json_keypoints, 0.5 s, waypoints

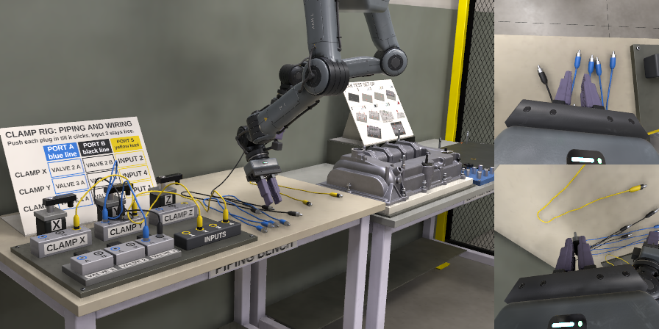R 243 -69 194, 15 19 -97, -77 64 0, 12. L 129 229 59, -51 32 -80, 53 85 0, 21. Base. Camera -476 1739 537, 40 -89 -22, -91 -42 2
{"right": {"points": [224.3, -92.2, 310.1, 255.1, -79.8, 193.7, 230.4, -59.2, 193.8]}, "left": {"points": [190.7, 190.4, 155.1, 140.1, 246.4, 59.5, 118.4, 211.7, 59.4]}, "base": [0.0, 0.0, 0.000]}

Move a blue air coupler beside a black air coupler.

{"right": {"points": [224.2, -92.2, 310.2, 250.4, -75.9, 193.8, 234.9, -62.9, 193.8]}, "left": {"points": [159.3, 209.8, 115.3, 98.4, 272.4, 30.5, 76.5, 237.9, 30.6]}, "base": [0.0, 0.1, 0.000]}
